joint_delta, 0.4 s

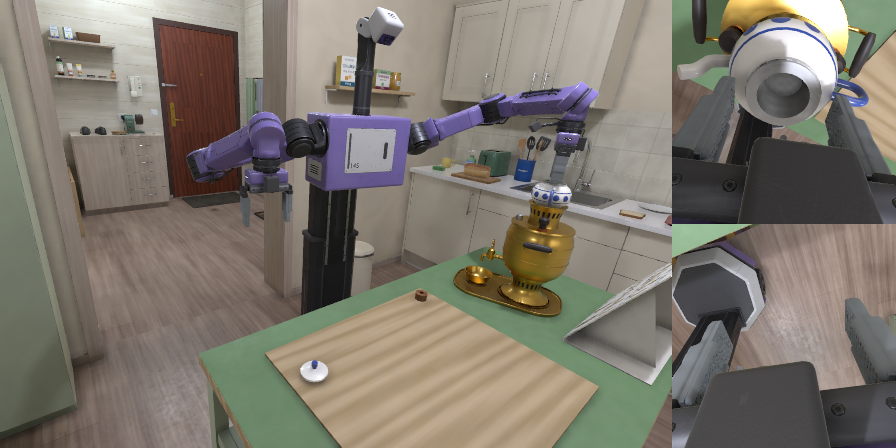R joints 141 114 56 132 -35 -148 83, 320 -430 283, 0 0 -100, 0 -100 0, 94. L joints 132 49 53 76 -25 -115 89, 560 362 405, 0 -1 -100, 52 -85 1, 76. Torso joints 834. Base. Camera 1128 -699 578, -81 47 -34, 48 87 6

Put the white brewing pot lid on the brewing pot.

R500499500500500500501500 L512487499479525475504500
